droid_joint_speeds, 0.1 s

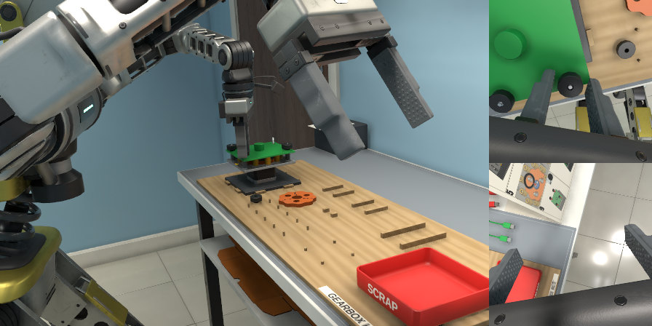R joints 126 70 -96 88 -110 102 -123, 470 -514 289, 37 -41 -83, -74 -67 0, 110. L joints 121 44 -117 114 109 -78 49, 396 175 106, 0 0 -100, -22 -98 0, 34. Torso joints 303. Base. Camera 328 -906 378, 6 96 -27, 99 -9 -8

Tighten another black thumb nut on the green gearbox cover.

[0.00, 0.01, 0.00, 0.00, 0.00, -0.01, -0.01, 0.00, 0.29, -0.14, -0.36, 0.02, 0.15, 0.25, 2.19, 0.69, 0.001, 0.000, 0.000, 0.00]
